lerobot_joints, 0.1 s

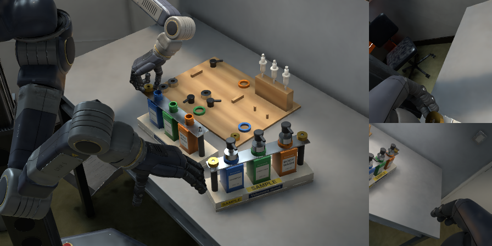R joints 107 57 -40 99 81 -108 -35, 271 -522 384, 0 0 -100, 98 20 0, 96, tips 15 -12 123, 21 106 124, 4 106 125, -13 107 122, -28 104 102. L joints 36 65 -107 90 91 -101 -135, 310 165 146, 0 0 -100, 97 -26 0, 23, tips 16 -27 124, 24 -65 125, 6 -65 125, -9 -40 62, -21 -40 55. Torso joints 704. Base. Camera 212 -1287 1160, 10 77 -63, 98 -19 -7
{"right_j1.pos": 106.5, "right_j2.pos": 57.1, "right_j3.pos": -40.1, "right_j4.pos": 98.7, "right_j5.pos": 80.9, "right_j6.pos": -108.3, "right_j7.pos": -35.1, "right_grip.pos": 100, "right_thumb_x.pos": 14.9, "right_thumb_y.pos": -12.1, "right_thumb_z.pos": 123.1, "right_index_x.pos": 21.1, "right_index_y.pos": 105.7, "right_index_z.pos": 124.2, "right_middle_x.pos": 4.0, "right_middle_y.pos": 106.3, "right_middle_z.pos": 125.3, "right_ring_x.pos": -12.5, "right_ring_y.pos": 106.7, "right_ring_z.pos": 121.6, "right_little_x.pos": -28.1, "right_little_y.pos": 104.4, "right_little_z.pos": 102.2, "left_j1.pos": 36.2, "left_j2.pos": 65.3, "left_j3.pos": -107.0, "left_j4.pos": 90.4, "left_j5.pos": 90.6, "left_j6.pos": -100.8, "left_j7.pos": -134.7, "left_grip.pos": 24, "left_thumb_x.pos": 15.9, "left_thumb_y.pos": -27.2, "left_thumb_z.pos": 124.3, "left_index_x.pos": 23.7, "left_index_y.pos": -65.4, "left_index_z.pos": 125.3, "left_middle_x.pos": 6.2, "left_middle_y.pos": -65.0, "left_middle_z.pos": 125.3, "left_ring_x.pos": -9.3, "left_ring_y.pos": -40.0, "left_ring_z.pos": 61.9, "left_little_x.pos": -20.9, "left_little_y.pos": -39.9, "left_little_z.pos": 54.9, "t1.pos": 703.8, "forward.pos": 0.0, "left.pos": 0.0, "turn_left.pos": 0.0}

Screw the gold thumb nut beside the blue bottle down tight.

{"right_j1.pos": 106.6, "right_j2.pos": 57.1, "right_j3.pos": -40.1, "right_j4.pos": 98.9, "right_j5.pos": 81.0, "right_j6.pos": -108.4, "right_j7.pos": -35.0, "right_grip.pos": 100, "right_thumb_x.pos": 14.9, "right_thumb_y.pos": -12.0, "right_thumb_z.pos": 123.1, "right_index_x.pos": 21.1, "right_index_y.pos": 105.6, "right_index_z.pos": 124.3, "right_middle_x.pos": 3.9, "right_middle_y.pos": 106.3, "right_middle_z.pos": 125.3, "right_ring_x.pos": -12.6, "right_ring_y.pos": 106.7, "right_ring_z.pos": 121.6, "right_little_x.pos": -28.2, "right_little_y.pos": 104.3, "right_little_z.pos": 102.2, "left_j1.pos": 37.9, "left_j2.pos": 64.6, "left_j3.pos": -106.4, "left_j4.pos": 90.2, "left_j5.pos": 91.0, "left_j6.pos": -100.3, "left_j7.pos": -132.4, "left_grip.pos": 30, "left_thumb_x.pos": 15.9, "left_thumb_y.pos": -23.7, "left_thumb_z.pos": 124.3, "left_index_x.pos": 23.7, "left_index_y.pos": -68.9, "left_index_z.pos": 125.2, "left_middle_x.pos": 6.2, "left_middle_y.pos": -69.0, "left_middle_z.pos": 125.2, "left_ring_x.pos": -9.4, "left_ring_y.pos": -40.0, "left_ring_z.pos": 62.1, "left_little_x.pos": -20.4, "left_little_y.pos": -39.9, "left_little_z.pos": 55.1, "t1.pos": 703.7, "forward.pos": -0.1, "left.pos": 0.0, "turn_left.pos": 0.0}
